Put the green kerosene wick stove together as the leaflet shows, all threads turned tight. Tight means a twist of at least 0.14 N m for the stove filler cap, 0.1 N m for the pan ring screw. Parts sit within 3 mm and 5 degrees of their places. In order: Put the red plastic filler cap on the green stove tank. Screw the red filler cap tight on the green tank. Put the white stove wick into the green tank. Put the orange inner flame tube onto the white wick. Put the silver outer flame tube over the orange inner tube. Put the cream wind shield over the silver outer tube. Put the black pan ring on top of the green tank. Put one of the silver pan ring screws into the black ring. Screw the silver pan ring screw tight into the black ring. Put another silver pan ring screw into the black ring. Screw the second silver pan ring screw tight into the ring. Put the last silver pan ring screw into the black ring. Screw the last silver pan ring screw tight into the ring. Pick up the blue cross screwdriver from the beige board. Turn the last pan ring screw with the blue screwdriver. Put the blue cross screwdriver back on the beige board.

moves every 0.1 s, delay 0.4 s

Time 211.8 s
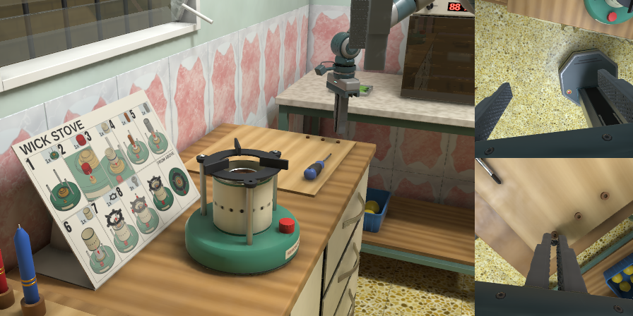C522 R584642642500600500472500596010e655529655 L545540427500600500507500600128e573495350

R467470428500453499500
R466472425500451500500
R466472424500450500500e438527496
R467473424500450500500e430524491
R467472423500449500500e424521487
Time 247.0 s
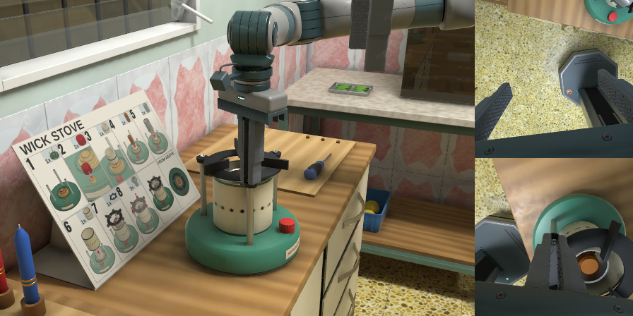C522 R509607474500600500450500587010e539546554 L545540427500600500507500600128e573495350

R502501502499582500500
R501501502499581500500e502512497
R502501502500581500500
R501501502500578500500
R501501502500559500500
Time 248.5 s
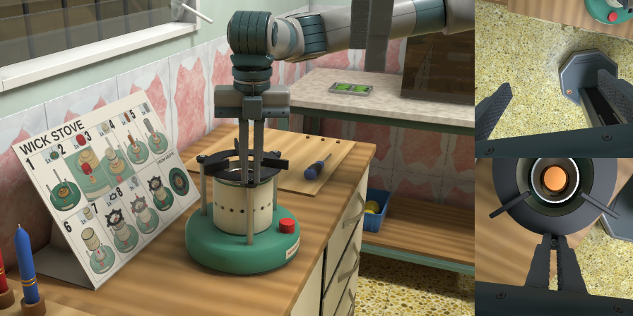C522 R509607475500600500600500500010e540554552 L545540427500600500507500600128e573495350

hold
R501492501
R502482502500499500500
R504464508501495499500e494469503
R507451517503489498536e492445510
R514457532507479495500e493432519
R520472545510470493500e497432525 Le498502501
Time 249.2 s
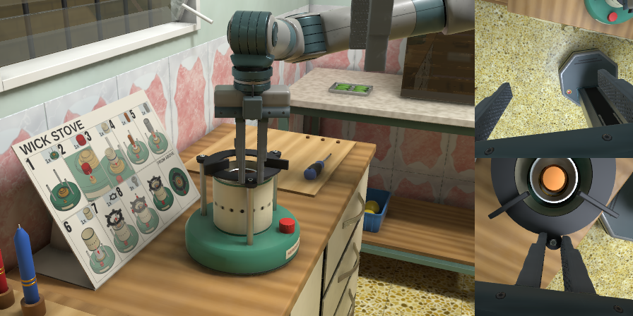C522 R509606475500600500600500500022e540554552 L545540427500600500507500600128e573495350

R524488555512463490500e501441528
R526497560512460487500e503450526
R526502562512459485500e504464524
R527504562511459483500e505471523
R527507562510459481500e505476520
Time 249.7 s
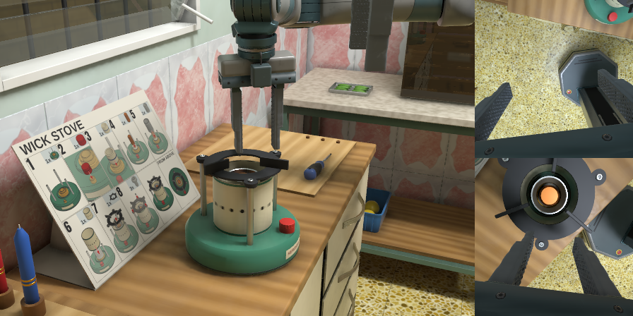C522 R514593486504599510596494527058e538532560 L545540427500600500507500600128e573495350

R527509562510459480500e506475518
R527510562509460478500e506480518
R527512562508461477500e506481516
R527513561507462476500e505490516
R526515561507463474500e504491511
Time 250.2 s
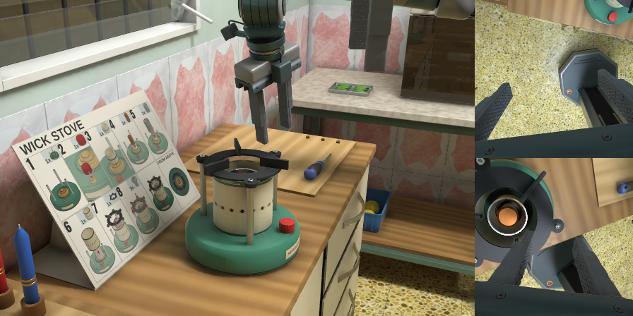C522 R524595508514595529565469570058e540519569 L545540427500600500507500600128e573495350

R526517561506464473500e504499515
R526519561505465471500e503507516
R527522560504466470500e502511514
R526524560504467469500e501512511
R526527560503468468500e501517511
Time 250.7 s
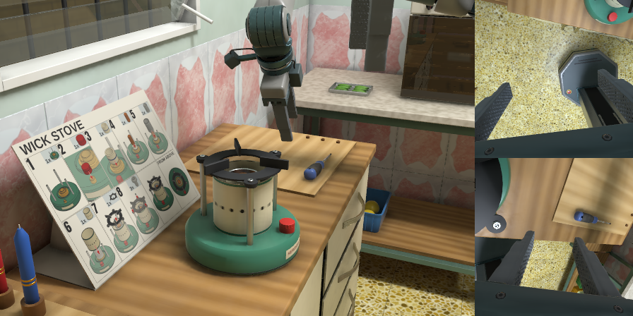C522 R534601531524585547510450586058e543514576 L545540427500600500507500600128e573495350

R526529560502469466500e501525513
R526531559502470465500
R526534559501471464500
R526538559500473463500
R525542557500476463500
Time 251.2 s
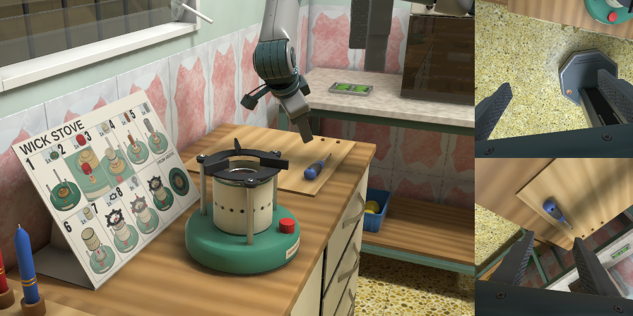C522 R545611556533570564448457574058e544519582 L545540427500600500507500600128e573495350

R521548549500480468500
R517551538500485475500
R511547524500490484500e501539495
R507538513
R503524505
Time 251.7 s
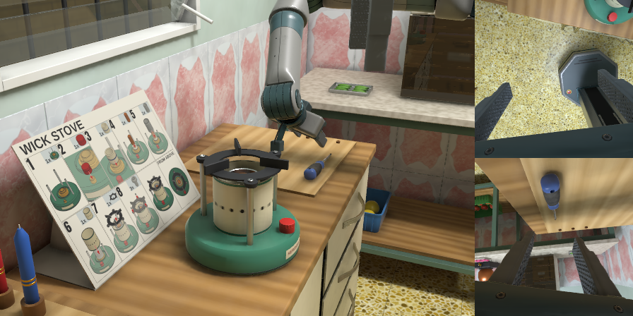C522 R554627577539553576414491551058e545534588 L545540427500600500507500600128e573495350

hold
hold
hold
hold
hold
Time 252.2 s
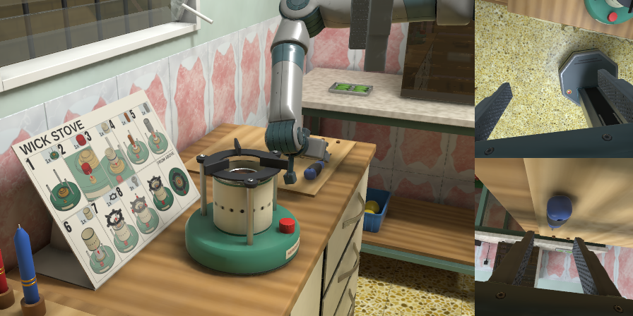C522 R556639581540548578411500545058e546546586 L545540427500600500507500600128e573495350

hold
hold
R501500500
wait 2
R501504501
R501510502
R502518503
R502523502
R502523502
R501520501
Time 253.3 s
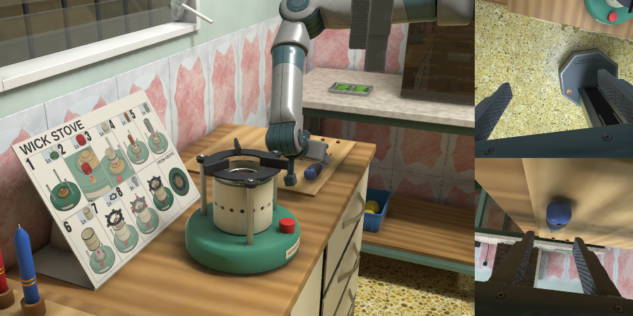C522 R556640581539549578411500545058e546547586 L545540427500600500507500600128e573495350

R501513501
hold
hold
hold
hold
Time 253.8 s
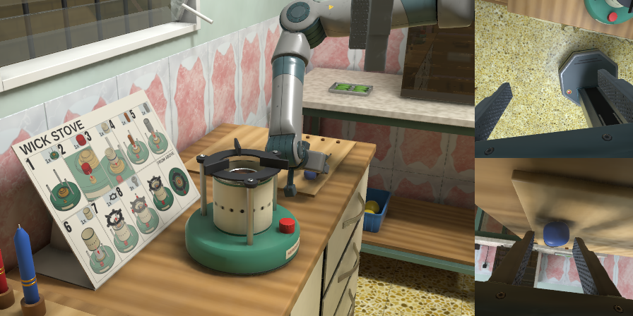C522 R556648582539549578411500545058e546553584 L545540427500600500507500600128e573495350

R501500501500500500493
hold
R501500501500500500493
hold
R501499500499500500493
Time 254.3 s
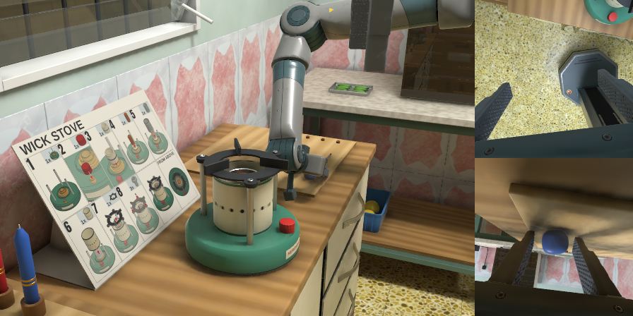C522 R556649582539549578411500545051e546553584 L545540427500600500507500600128e573495350

hold
R501499500500500500493
hold
R501500501500500500493
hold
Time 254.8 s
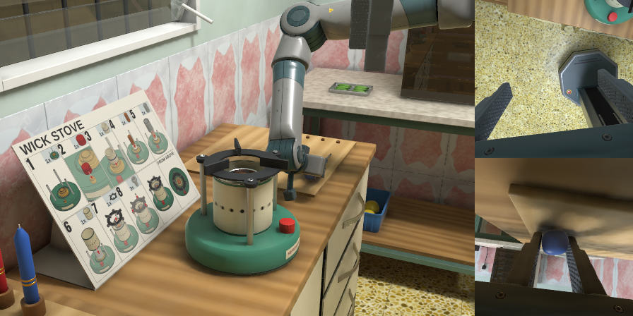C522 R556649582539549578411500545037e546553584 L545540427500600500507500600128e573495350

R501498501500500500493
R501492501
R501485501
R501479501
R501477501
R501482500
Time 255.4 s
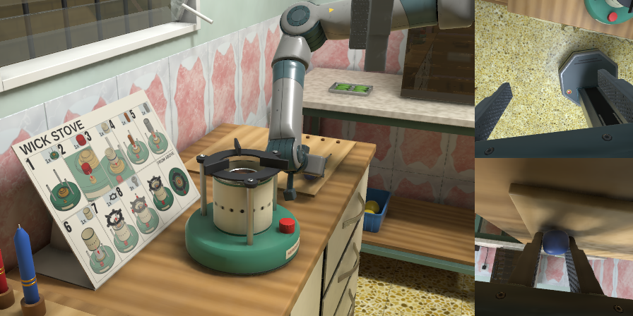C522 R556649582539549578411500545033e546553585 L545540427500600500507500600128e573495350

R501489500
hold
hold
hold
R501490500e498491498
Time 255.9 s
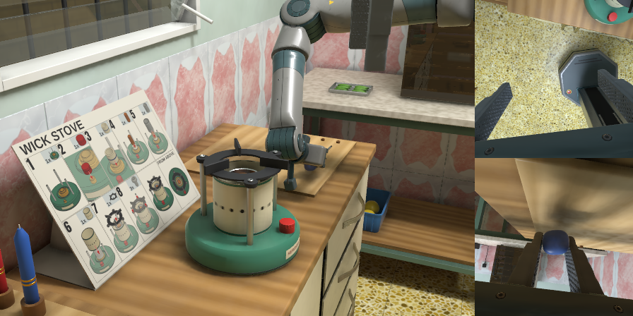C522 R556642582539549578411500545033e546548587 L545540427500600500507500600128e573495350

R501479499499500502500
R498460495498501505500
R496445489495502510500
R492432481492504516500
R489427474489506522500e510431523
R487425468486508525500e515429525
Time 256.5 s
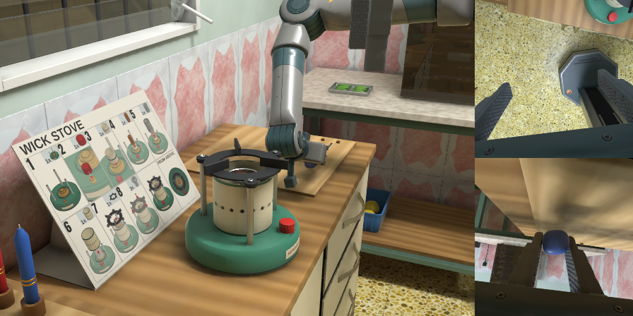C522 R556639582539550578411499545033e546544588 L545540427500600500507500600128e573495350

R485425464484509527500e519429523
R484426461483510528500
R482428458482510528500
R481431455481511528500
R479435453480512527500
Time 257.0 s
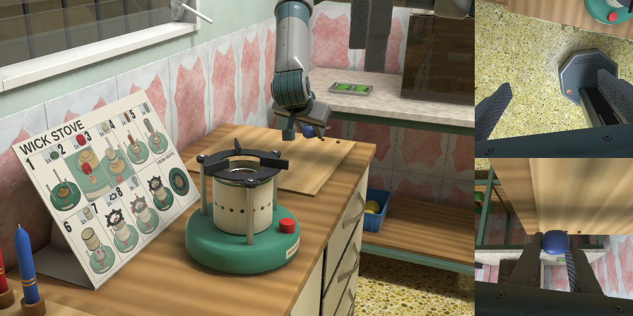C522 R552614573528567568416484551033e550518597 L545540427500600500507500600128e573495350

R479440450479513526500
R478444448478513526500
R476448445477513525500e515470503
R475451443476514524500e513473501
R475455441475514523500
